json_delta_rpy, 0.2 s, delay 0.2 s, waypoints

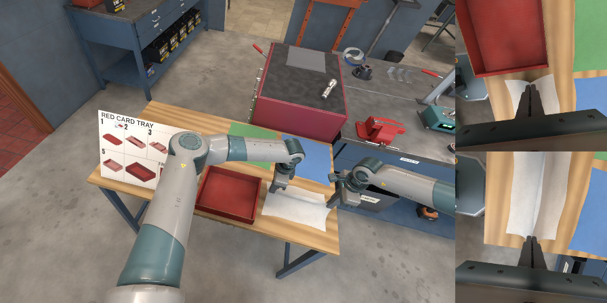R 676 -184 875, 1 0 -100, 100 4 1, 2. L 667 56 874, 1 -1 -100, 100 4 1, 2. Base. Camera 181 174 1650, 62 12 -78, 29 -95 8

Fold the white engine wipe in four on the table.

{"right": {"position": {"x": 49.9, "y": -8.8, "z": 52.9}, "rotation": {"roll": 0.0, "pitch": -5.9, "yaw": 0.0}, "grip": 0.01}, "left": {"position": {"x": 50.0, "y": -8.2, "z": 53.2}, "rotation": {"roll": 0.4, "pitch": -6.1, "yaw": -0.1}, "grip": 0.01}, "base": {"forward": 0.1, "left": -0.1, "turn_left": 0.0}}
